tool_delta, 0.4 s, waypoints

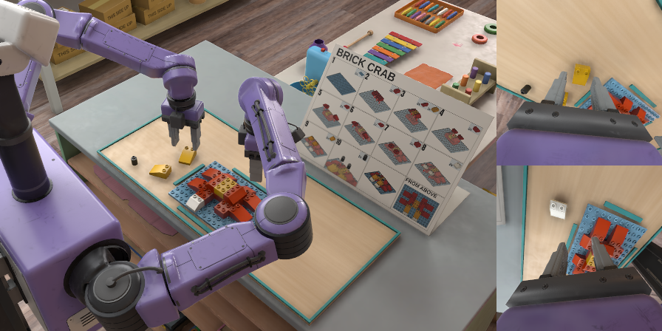R 25 914 962, -1 100 0, -21 0 -98, 46. L -159 945 1094, 0 100 0, 96 0 -29, 46. Base. Camera 1004, 0 68 73, 100 0 0

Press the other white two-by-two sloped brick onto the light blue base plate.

R559466532500501551500 L498504502500500500500
